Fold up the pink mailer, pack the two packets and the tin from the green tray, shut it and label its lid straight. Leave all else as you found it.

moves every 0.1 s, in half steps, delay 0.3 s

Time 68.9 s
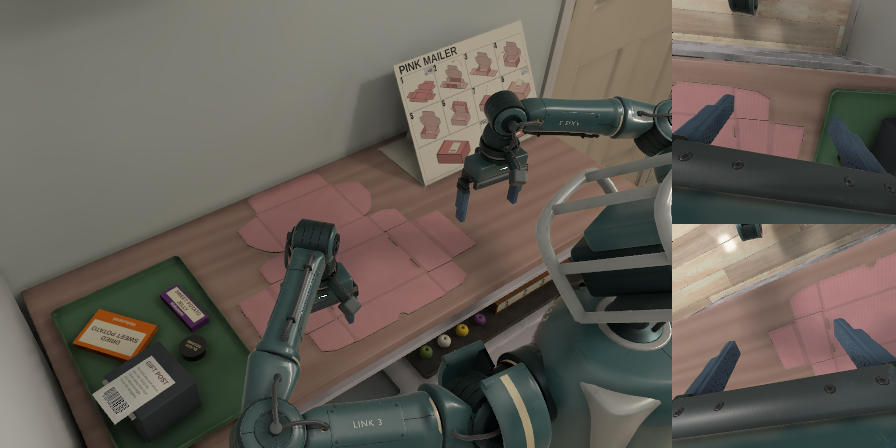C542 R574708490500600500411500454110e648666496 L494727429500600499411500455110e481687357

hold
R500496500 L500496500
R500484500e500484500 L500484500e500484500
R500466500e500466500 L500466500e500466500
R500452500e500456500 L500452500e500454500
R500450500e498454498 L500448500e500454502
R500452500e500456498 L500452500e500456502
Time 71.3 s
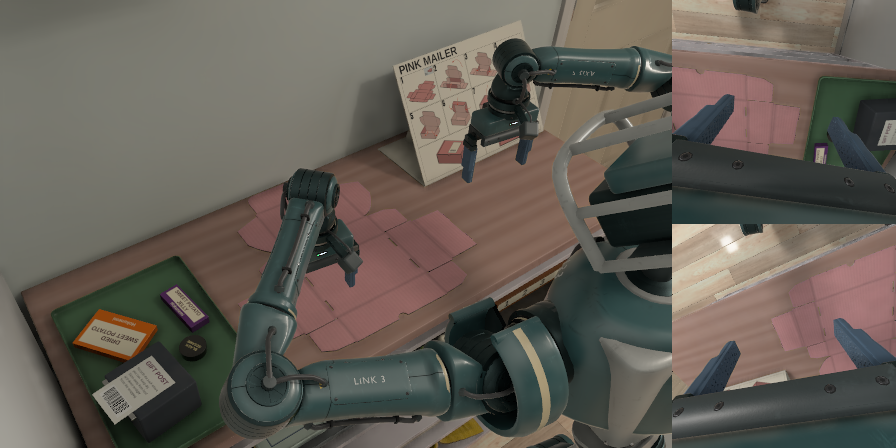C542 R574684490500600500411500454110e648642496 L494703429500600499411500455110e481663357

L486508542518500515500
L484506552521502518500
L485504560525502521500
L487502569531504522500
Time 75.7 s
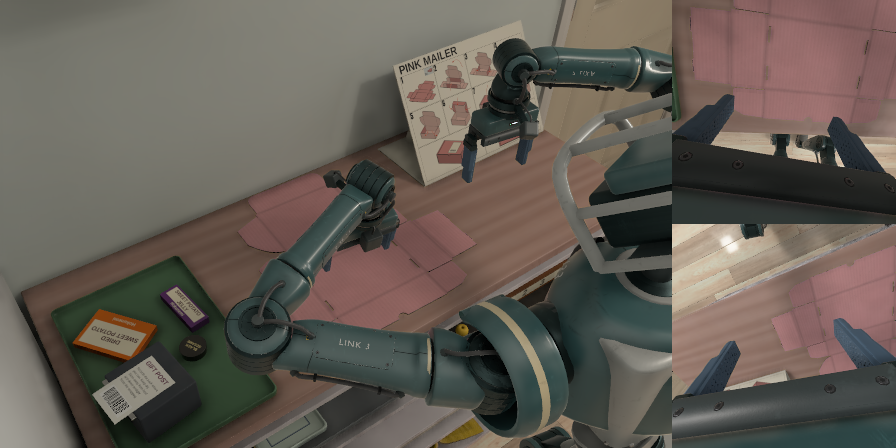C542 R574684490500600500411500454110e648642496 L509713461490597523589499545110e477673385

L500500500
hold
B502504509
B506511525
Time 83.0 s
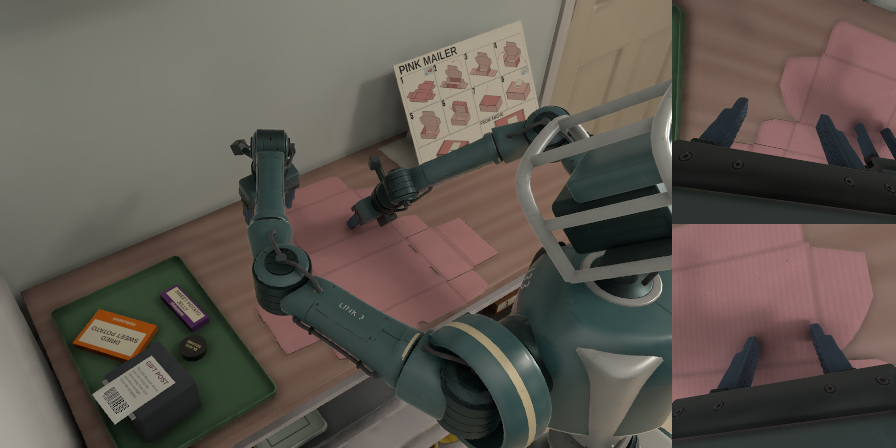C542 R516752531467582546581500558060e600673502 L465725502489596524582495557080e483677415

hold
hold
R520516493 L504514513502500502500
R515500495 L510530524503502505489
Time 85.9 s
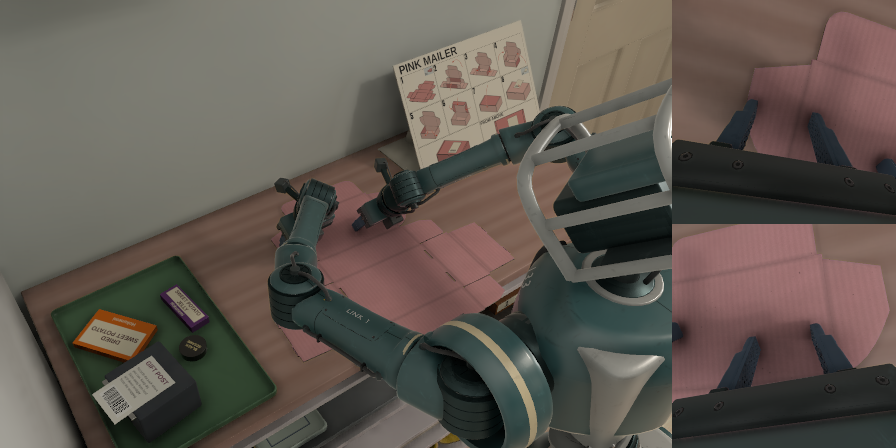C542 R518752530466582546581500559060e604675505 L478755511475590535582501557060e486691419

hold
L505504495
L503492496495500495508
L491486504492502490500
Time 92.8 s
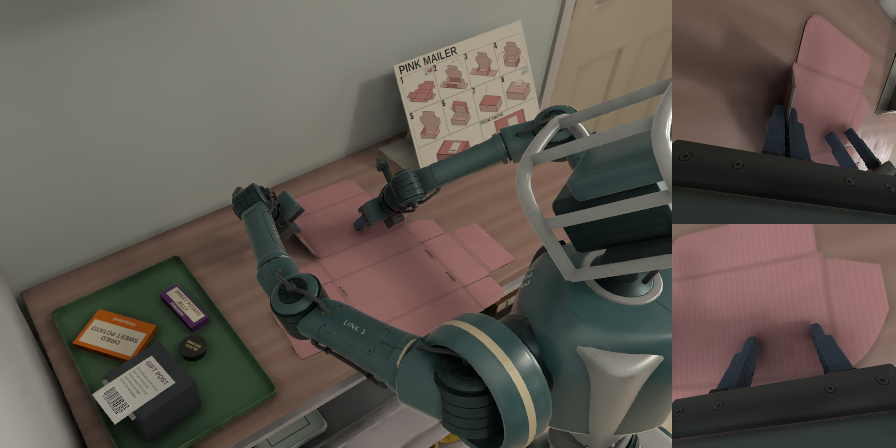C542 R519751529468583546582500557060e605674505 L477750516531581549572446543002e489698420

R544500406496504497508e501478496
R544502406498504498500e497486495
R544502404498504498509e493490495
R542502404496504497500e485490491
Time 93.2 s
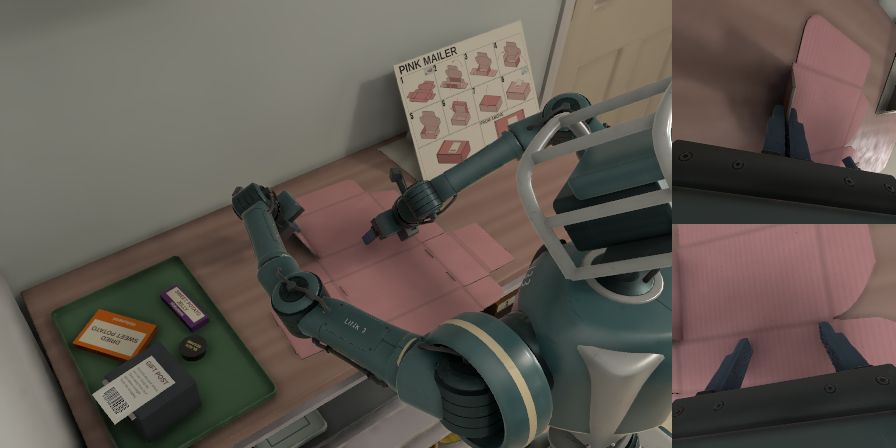C542 R527748514469583546583500556078e608667506 L477750516531581549573446543002e489698420

R541504408496504497505
R535508421498504498500
R527514440498504500500
R514524466498502500500
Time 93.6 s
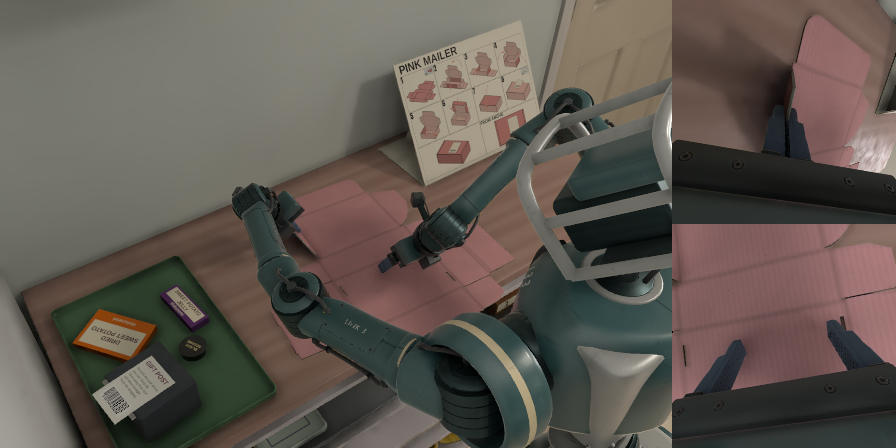C542 R537748493471584546585500553095e607665504 L477750516531581549573446543002e489698420

R506532489
R500532500
R500528500e492512499
R500530500
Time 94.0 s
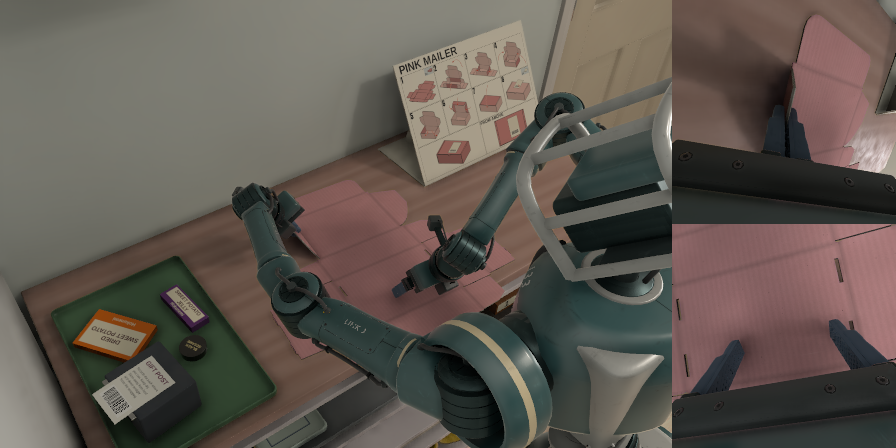C542 R543751480473585545586500551100e603667503 L477750516531581549573446543002e489698420

hold
hold
L496496497508500491500
L495480493515500482500
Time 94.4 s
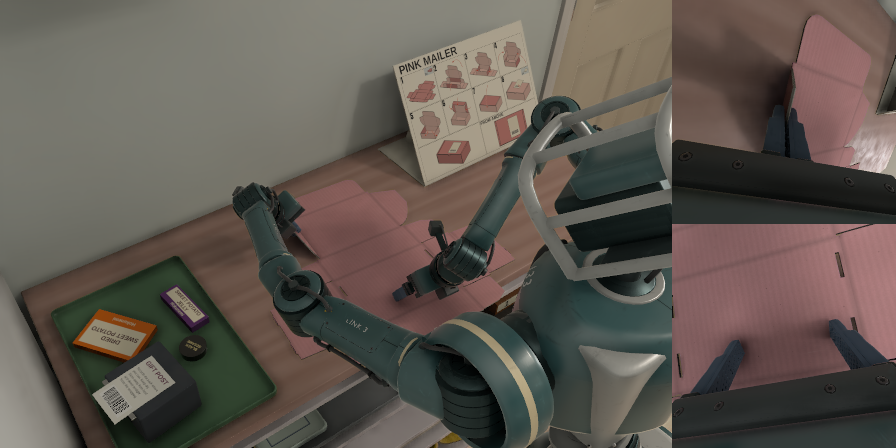C542 R543752480472584547586500551100e601668502 L477750516531582549573447543002e490698421

L496466487516500479500
L499458482514502480500
L505456474514502480500
L510454469512504480500
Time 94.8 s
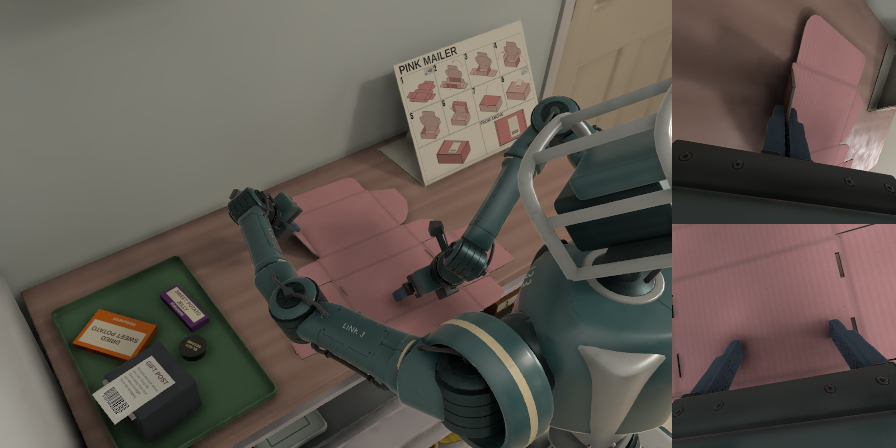C542 R543752480472584547586500551100e601668502 L477749515535576554570440539002e487699417

L515456464515506486500
L522454459521506496500
L526454450528506503500
L531456443533506508500
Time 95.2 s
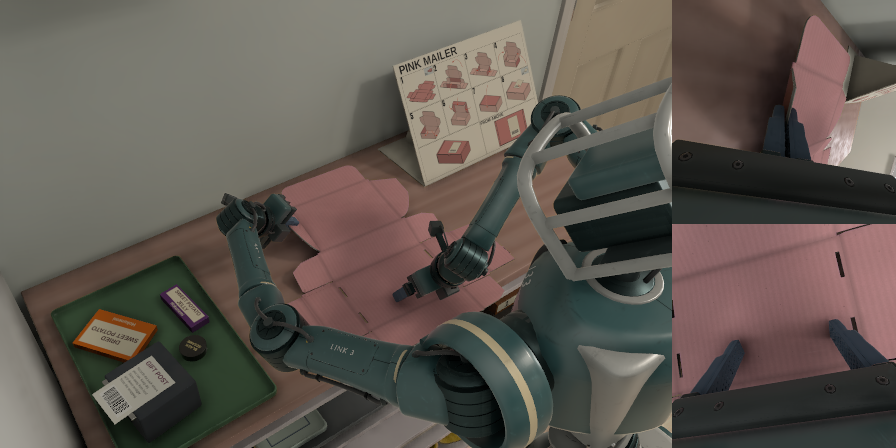C542 R543752480472584546585500552100e602668502 L477740511542564565563428530002e481703406

L534462439534506512500
L534470439534504514500
L532482439533504518500
L531490441533502518500
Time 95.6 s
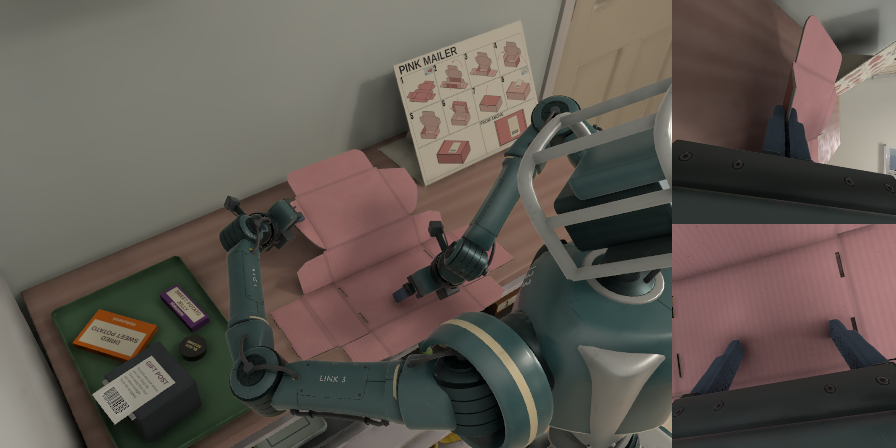C542 R543752480472584546585500552100e601668502 L482729503540548578567427511002e475707388

L529498440533500520500
L529502440533500520500
L527510442533500520500
L527514442535500521500
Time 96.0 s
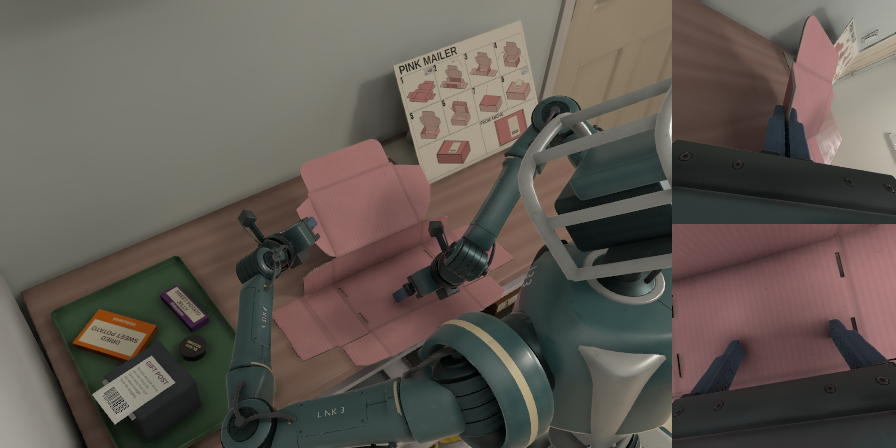C542 R543752480471584546585500552100e601668502 L489722491536530588577437490002e475711369

L525524444537498521500
L524530445537498521500
L520538449535496519500
L515542454532496516500
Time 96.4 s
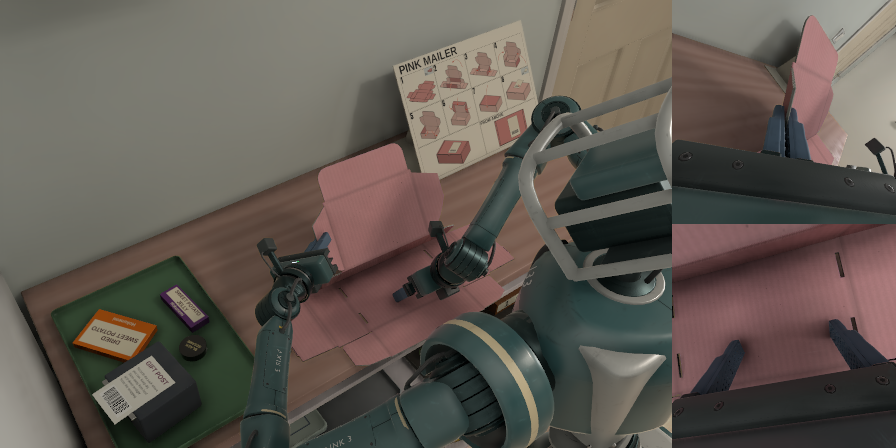C542 R543752480471584546585500552100e601668502 L497721479534511593586456474002e481720354

L512552459524496513500
L506558467515494507500
L498556479502496500500
hold
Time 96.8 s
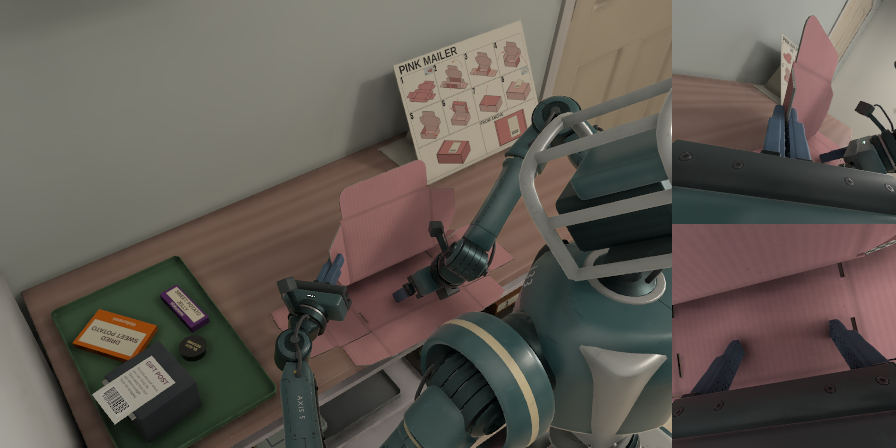C542 R543752480471584546585500552100e601668502 L503723469535489593591481464002e501739346

L484546499485496493500
hold
hold
hold
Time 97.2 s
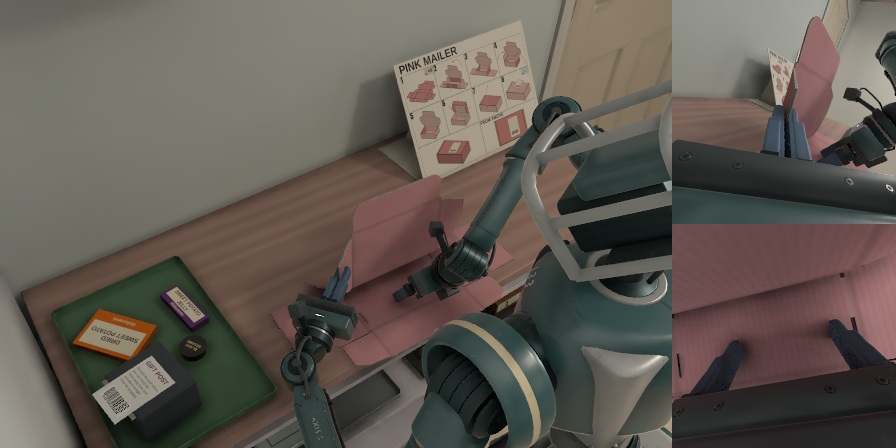C542 R543752480471584547585500552100e601668502 L506725465536478591592492462003e512746346

hold
hold
hold
hold
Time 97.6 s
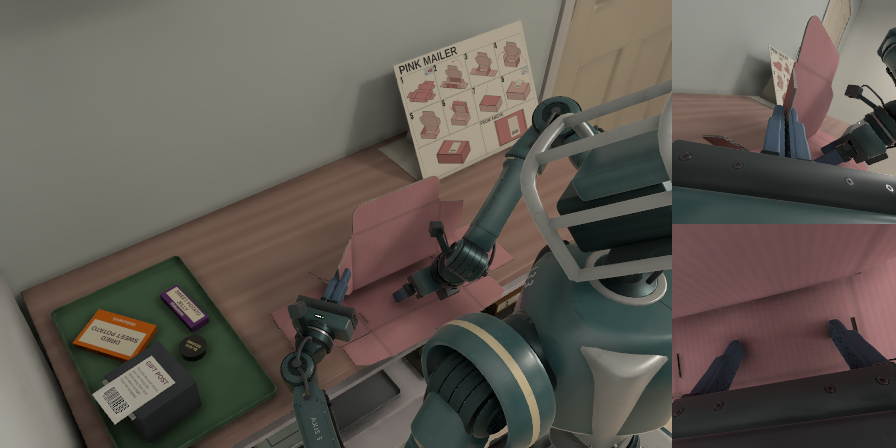C542 R543752480471584547585500552100e601668502 L506727465536480591592492462002e512745345

hold
hold
hold
hold
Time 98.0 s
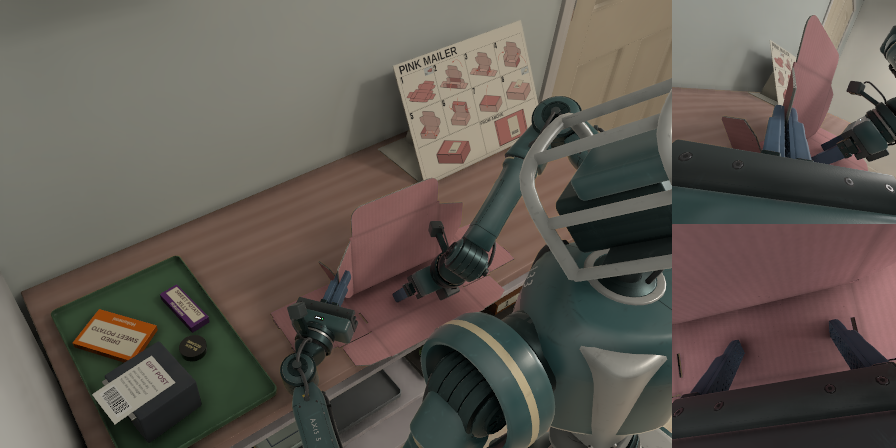C542 R543752480471584547585500552100e601668502 L506728465536482592592490462002e511745345

L479508514488496490500
L470494529479496484500
L463478548471496480500
L458468561467494480500
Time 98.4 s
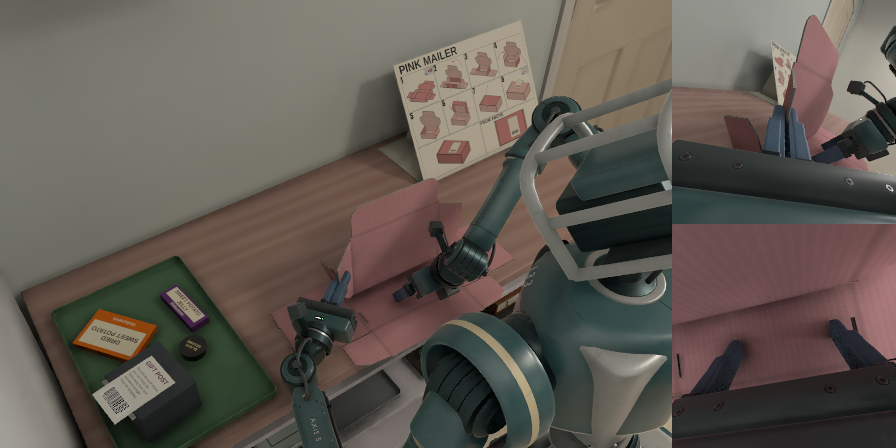C542 R543752480471584546585500552100e601668502 L506728465536482592592490462002e511745345

L454474571463494479500
L454488575461496479500
L453502577457498478500
L456512575459498480500
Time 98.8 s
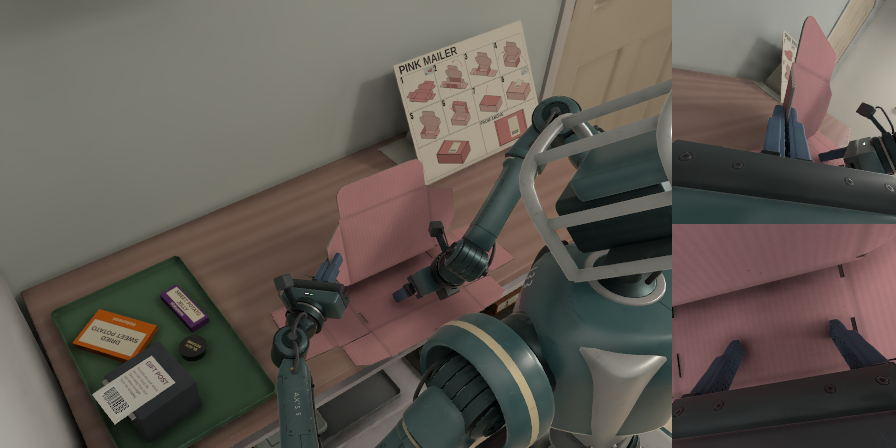C542 R543752480471584547585500552100e601668502 L501722473535496594590472465002e493733349

L462514564464498483500
R499530504 L473512546474500489513
L485506524485502493500
L494502509
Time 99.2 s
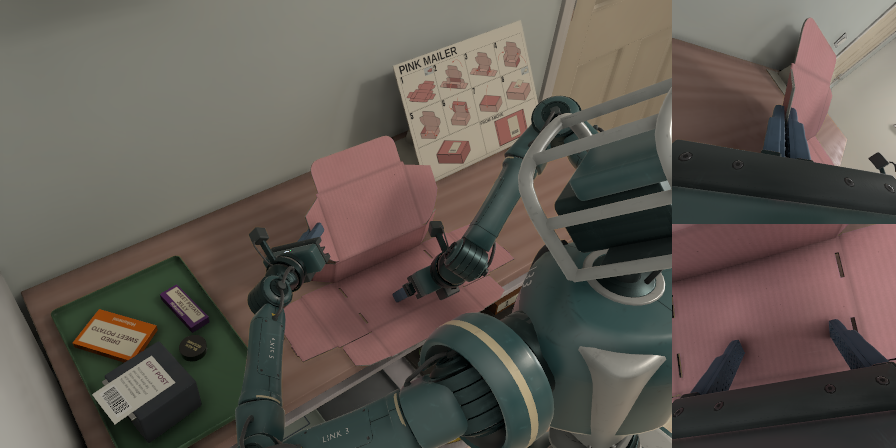C542 R543752480471584546585500552100e601668502 L491719488534516593583449478002e477716363

L495504503
L496504501498500502510
L494502497
L488500486498500500511
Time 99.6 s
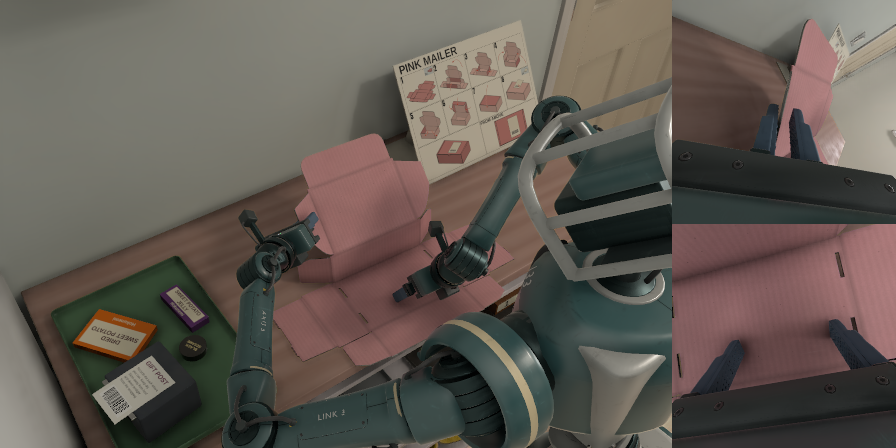C542 R543752480472584546585500552100e602668502 L487720493535525590580442485015e475712370

L478494465498500498500
L473488450496500497506
L472488452496500497500
L480494466
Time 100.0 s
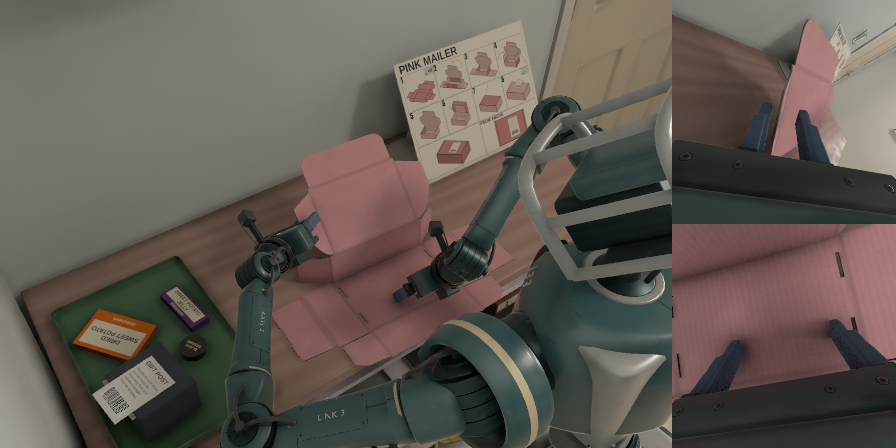C542 R543752480472584546585500552100e601668502 L487720492535526590580442486034e474711369

L487498483
hold
L497502504498500500500
hold
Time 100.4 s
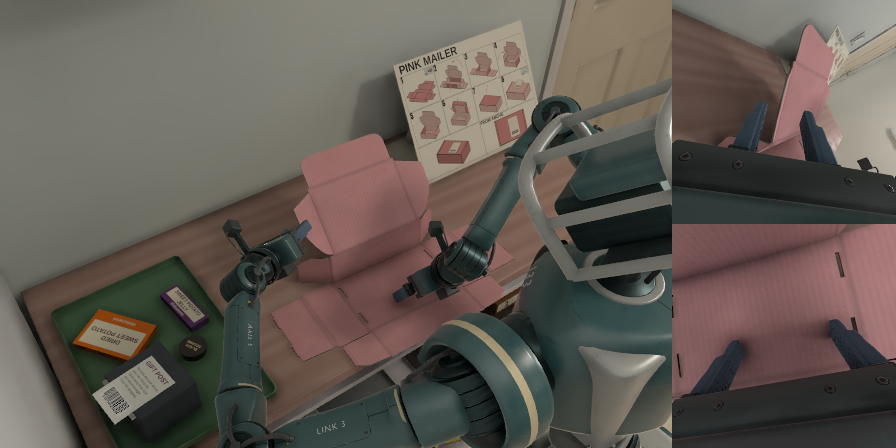C542 R543752480471584546585500552100e602668502 L482717482535527590579441487040e474708360

hold
hold
hold
L495506503
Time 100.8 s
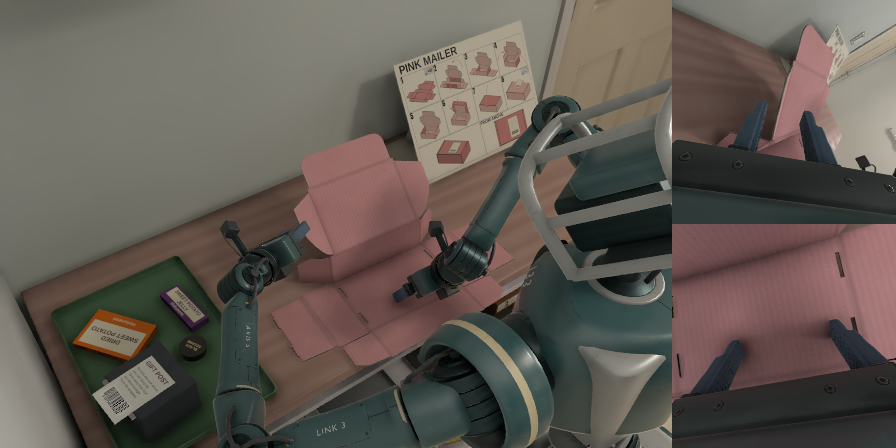C542 R543752480472584546585500552100e601668502 L482717481535528589579440487040e474707359

L493508503
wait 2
L497504504
hold
R499528504 L500504502500500502500
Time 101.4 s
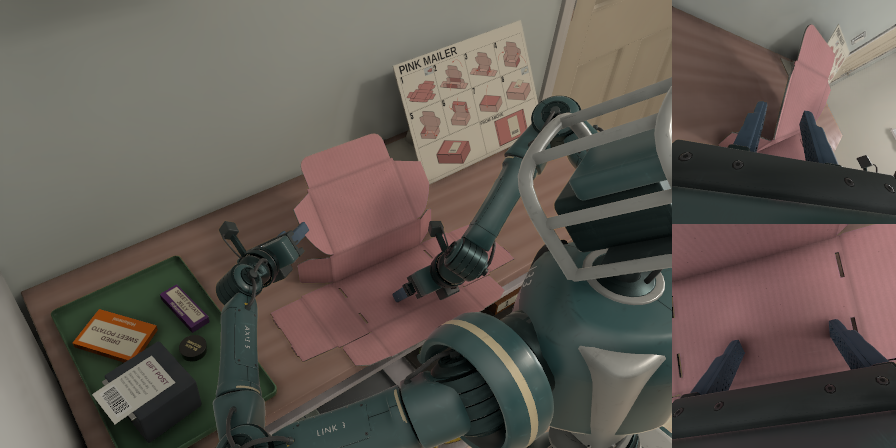C542 R543752480472584546585500552100e601668502 L481717481535528589579440487040e474707359

R499514504 L515510495496506513500
R499498504 L533518486490512531508
R501476508 L551526475483518546500
R499458514498502500500 L563528465482524556508
R503468529489500494500 L566532461479526561500
R507488548480500488500 L566534463479524561505
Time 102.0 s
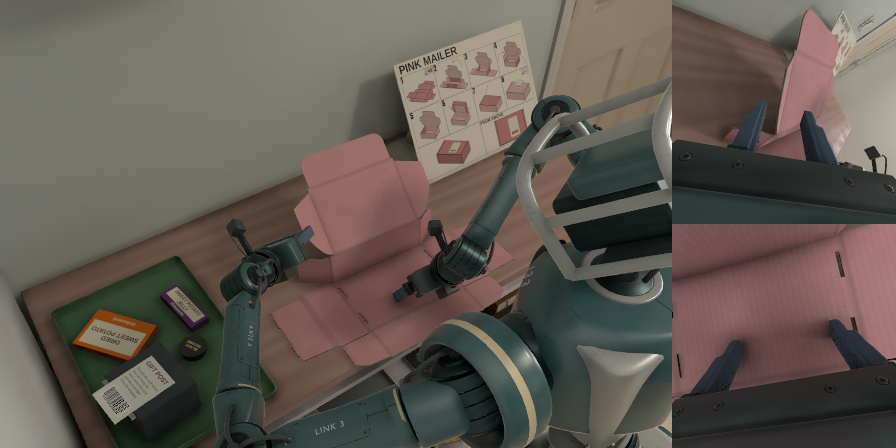C542 R543752480473585545585500552100e602667503 L484720480536535587585449486045e473705358

R510502567474500485500 L563532465481524561500
R511510573472498485500 L564532463481526561505
R508518565476498487500e534512512 L562530463478526563500
R507526548483500491500 L557528464479524561506
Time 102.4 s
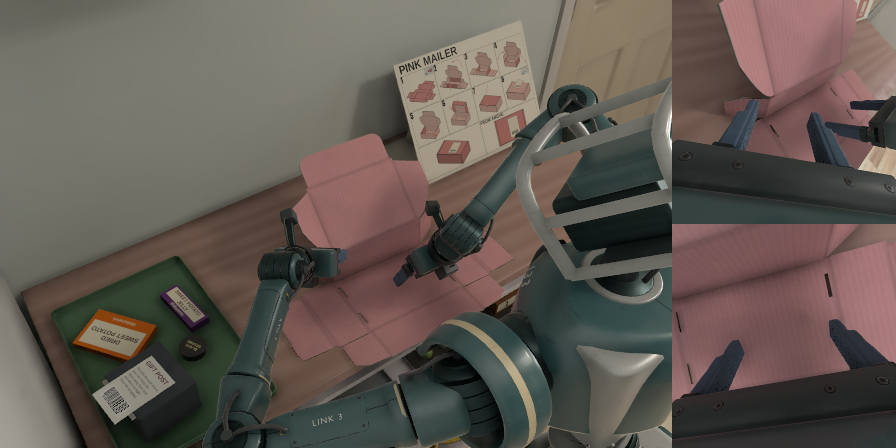C542 R544746486477589539586500552100e610663506 L498726472529562573595485474058e471699359

R503530527493500495500 L558528462479524561500
R501534508 L558526462478526563505
R500532500 L557524464479526561500
R500528500500500500500 L556524463481524561506
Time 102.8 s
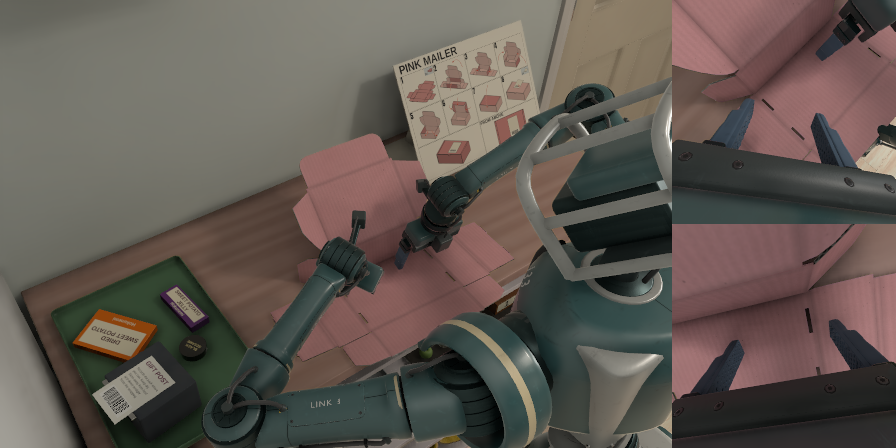C542 R545749500486596522585500552100e618666509 L512732465508581557587522456069e470698369

R502538500 L551526465481524561500e545488630
R502546500 L546530470479522557500e557462634
L538544472485514540500e552464605
L527562474492506521500e542480569
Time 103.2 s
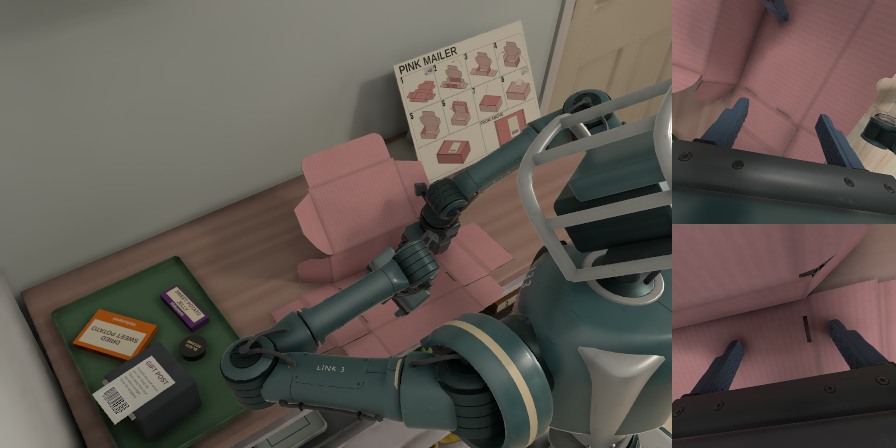C542 R545753501486597522585500552100e618668509 L525736456479587545559548436080e474699393

L516570479e527490540
L508568487e516488525
L497556504e511484516
L489540518e503490505
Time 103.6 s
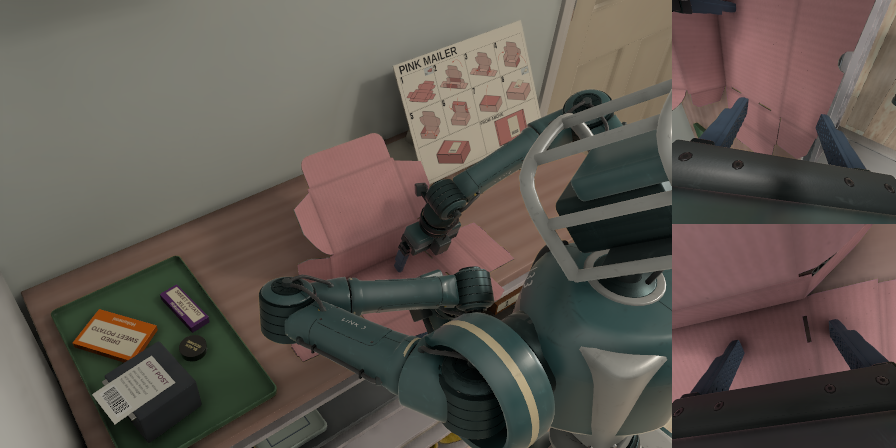C542 R545753501486596522585500552100e617669509 L534745450457581540535556425080e484693415

L485520526
L483504525
L488486520498502500500
L492472513498500498500
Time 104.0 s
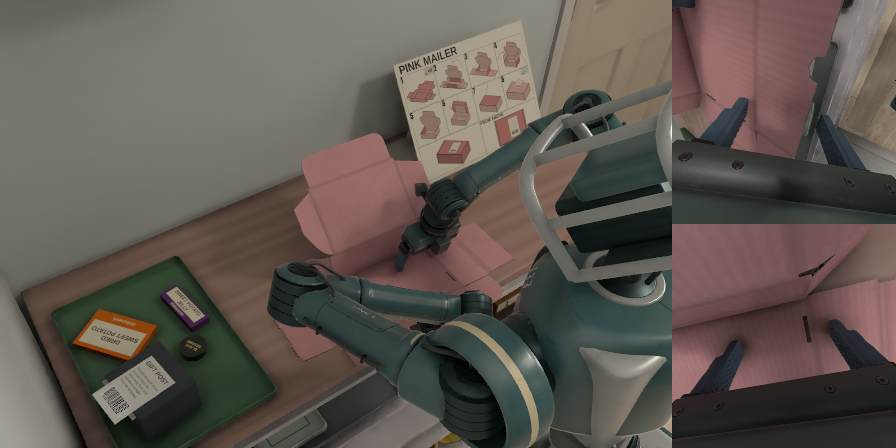C542 R545753501486596522585500552100e617669509 L535756449457581540535556425080e487691419

L492464511496500487500
L487460514494498477500
L480456523494498466500
L472456529493500458500e446482407
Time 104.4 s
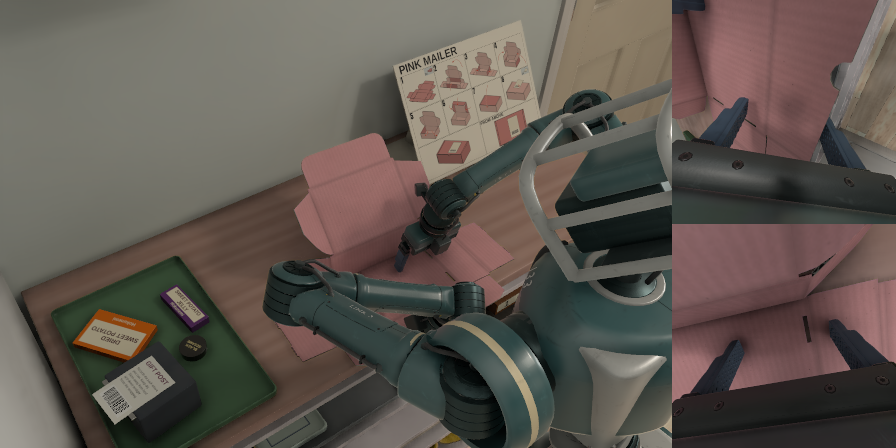C542 R545753501486596522585500552100e617669509 L533754453458582540535555424080e485688418

L466462539498500457500
L461470544503502460500
L456480551510502465500
L453492554514500470500
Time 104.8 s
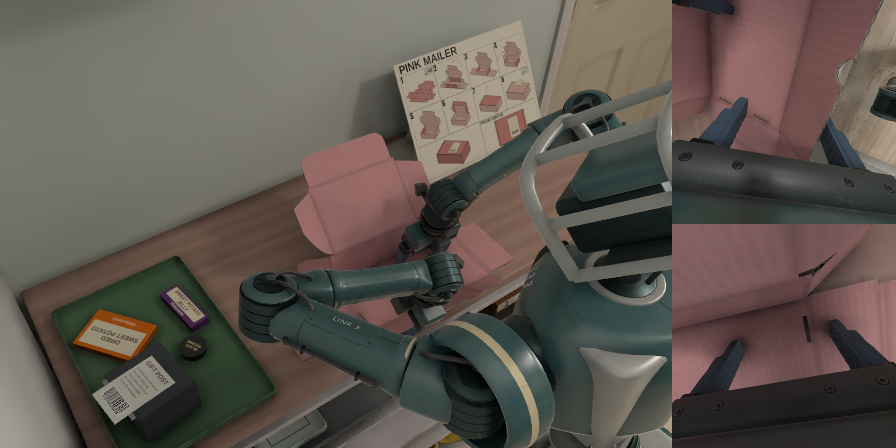C542 R545753501486596523585500552100e617669509 L530745456478591536547542422081e476682403

L457508555509500483500
L460522554505500495500
L467530545
L476532532500498502490
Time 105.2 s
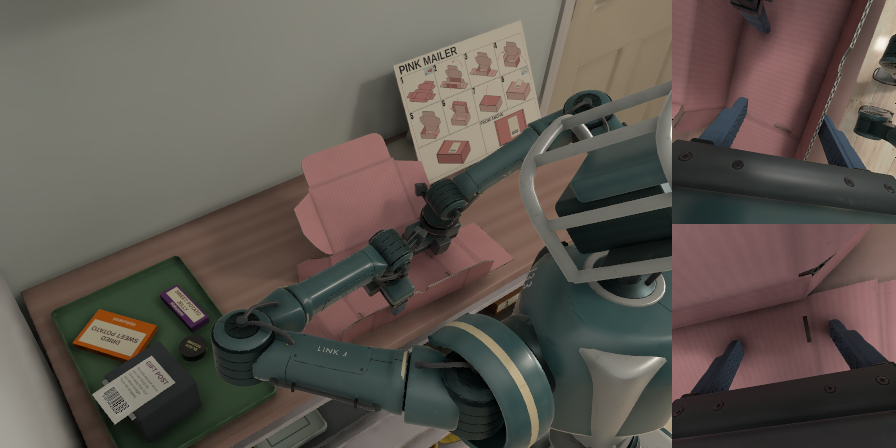C542 R545753501486596523585500552100e617669509 L523740464503591541557532424081e470683388

L490516510
L499500492502500502479
R502548498 L511492476e497490485
L521490461501500504480
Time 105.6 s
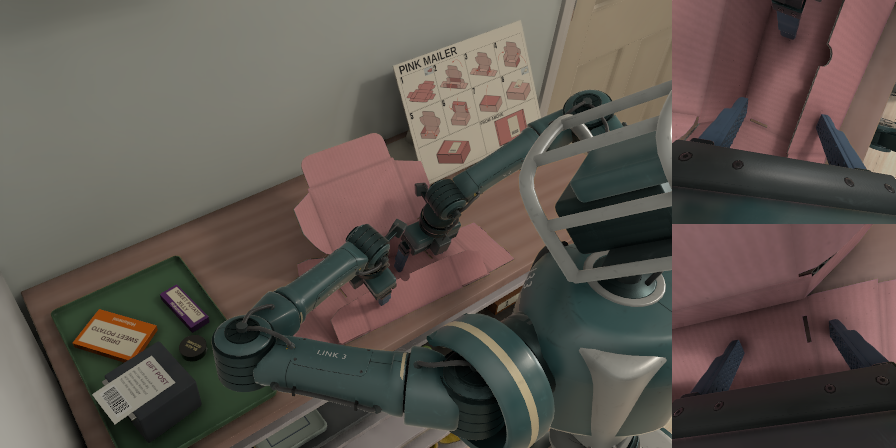C542 R545753501486596523585500552100e617669509 L518744471506591542558531425078e471686389

L527494454
L524504456495500503482
L510524465484502499500
L495542475473506493487
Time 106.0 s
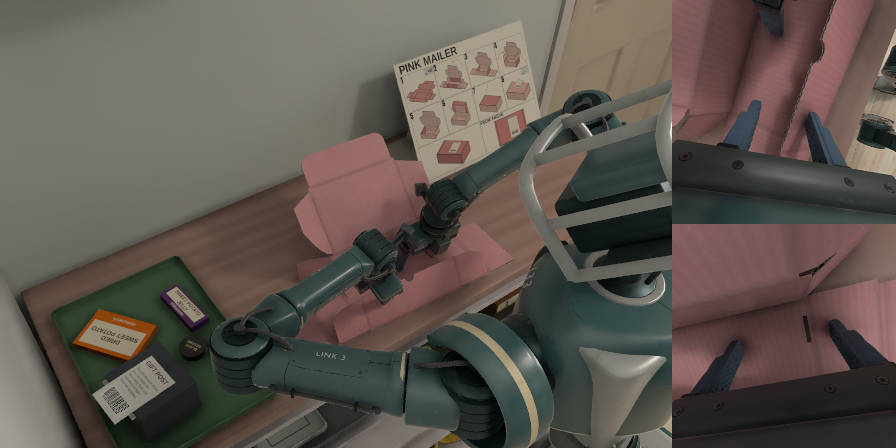C542 R545753501486596523586500552100e617669509 L521742466505590543557533425048e470684386

L488548479469508490500
L485546483473506491493
L484544485477506490500
L482538487481504490486
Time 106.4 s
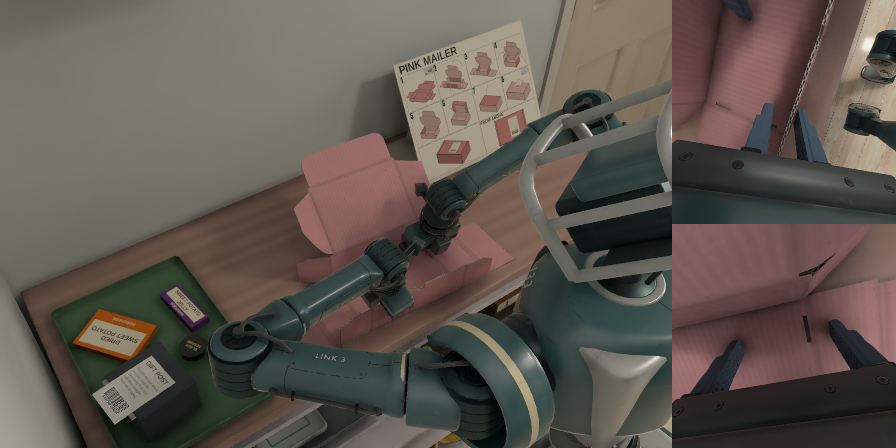C542 R545753501486596523586500552100e617669509 L524745457507594533556524421021e470685385

L487526492487502494500
L492518497
L495524495
L495532495e502506502
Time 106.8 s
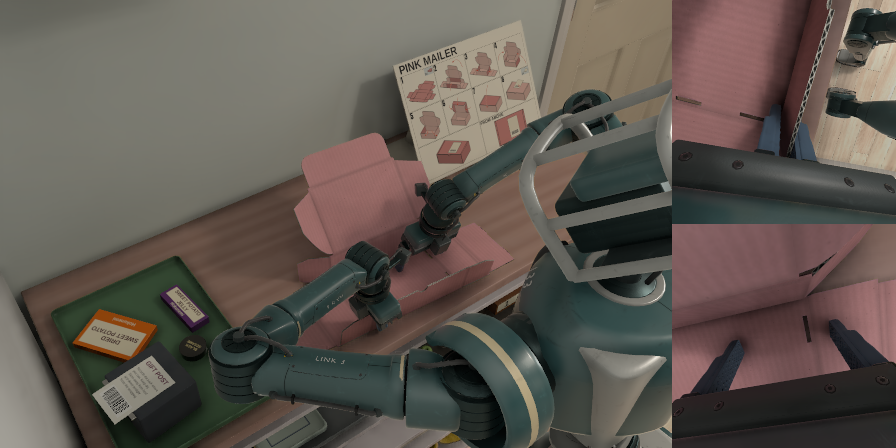C542 R545753501486596523586500552100e617669509 L522754453515597517554507416005e470688385

hold
hold
R504528501
R508506503
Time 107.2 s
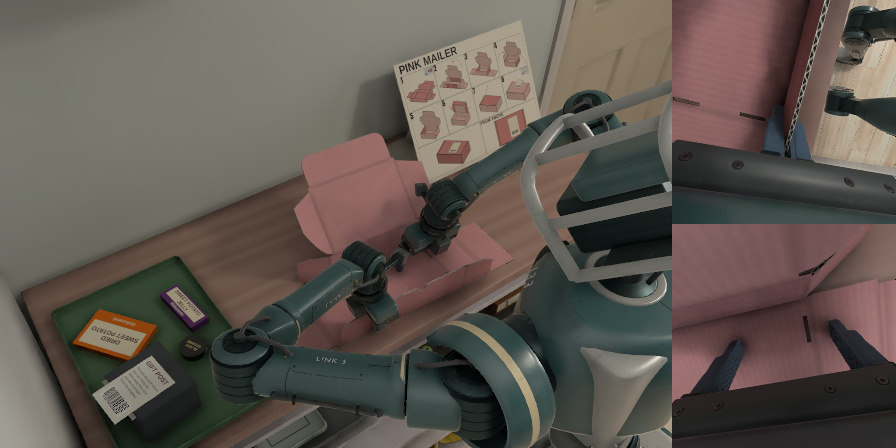C542 R545753501486596523586500552100e617669509 L522754453516597516552506415003e470687385

R513472508
R519440516500496500500
R515436519501480504500
R516460523501462508492
